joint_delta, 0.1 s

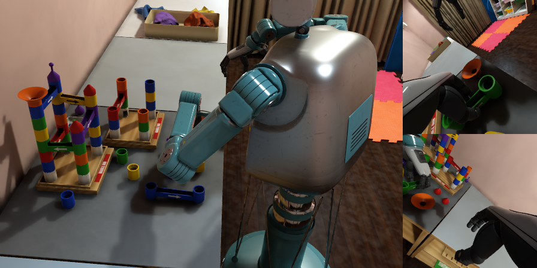R joints 69 73 -68 127 62 -55 28, 460 -251 899, 0 0 -100, 87 50 0, 57, tips 15 11 124, 21 82 126, 4 83 126. L joints 38 29 -55 114 37 -68 6, 424 42 770, -1 1 -100, -57 82 1, 20, tips 16 -29 124, 21 -64 125, 4 -64 125. Torso joints 255. Base. Camera -381 1066 1663, 50 -66 -57, -78 -63 4

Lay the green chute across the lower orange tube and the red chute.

R500500500500500500500501t500499500i500500500m500500500 L527504516529527459512485t500491498i500506499m500503499 B500500500
